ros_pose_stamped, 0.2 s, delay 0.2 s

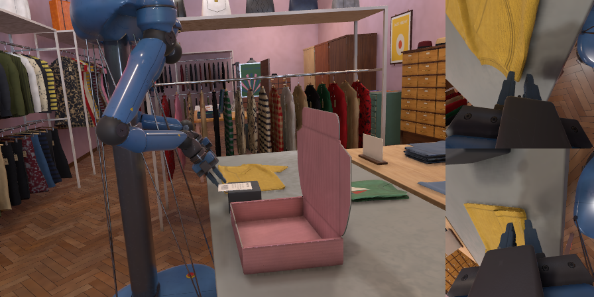R 259 -160 44, 58 0 -81, -81 0 -58, 19. L 250 216 44, 58 0 -82, -82 0 -58, 19. Base. Camera 204 -1455 430, 5 98 -19, 100 -7 -7
right_pose: {position: {x: 0.2585, y: -0.1595, z: 0.0442}, orientation: {x: -0.673, y: 0.674, z: -0.215, w: 0.215}}
right_gripper: {position: 0.0192}
left_pose: {position: {x: 0.2503, y: 0.2160, z: 0.0439}, orientation: {x: -0.673, y: 0.675, z: -0.215, w: 0.212}}
left_gripper: {position: 0.0193}
base: {forward: 0.0000, left: 0.0000, turn_left: 0.000}

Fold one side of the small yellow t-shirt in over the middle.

right_pose: {position: {x: 0.2702, y: -0.1589, z: 0.0743}, orientation: {x: -0.678, y: 0.680, z: -0.197, w: 0.200}}
right_gripper: {position: 0.0222}
left_pose: {position: {x: 0.2640, y: 0.2141, z: 0.0738}, orientation: {x: -0.678, y: 0.680, z: -0.197, w: 0.198}}
left_gripper: {position: 0.0223}
base: {forward: -0.0001, left: -0.0001, turn_left: 0.000}
